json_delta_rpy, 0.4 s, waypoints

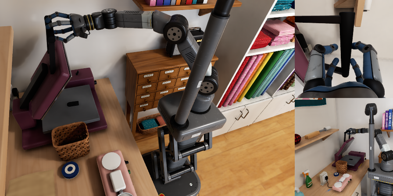R 300 597 530, 2 99 -12, 70 7 71, 47, tips 0 -28 123, 32 0 124, 0 32 124, -28 0 123. Camera -476 576 925, 61 -35 -71, -39 -91 12

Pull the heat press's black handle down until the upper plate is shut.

{"arm": {"position": {"x": -1.5, "y": -64.3, "z": -50.5}, "rotation": {"roll": -9.3, "pitch": 0.3, "yaw": -0.2}, "grip": 0.22, "thumb": {"thumb_x": 0.0, "thumb_y": 8.1, "thumb_z": 0.0}, "index": {"index_x": -1.5, "index_y": 0.0, "index_z": -0.4}, "middle": {"middle_x": 0.0, "middle_y": -1.4, "middle_z": -0.4}, "ring": {"ring_x": 9.2, "ring_y": 0.0, "ring_z": 0.1}}}
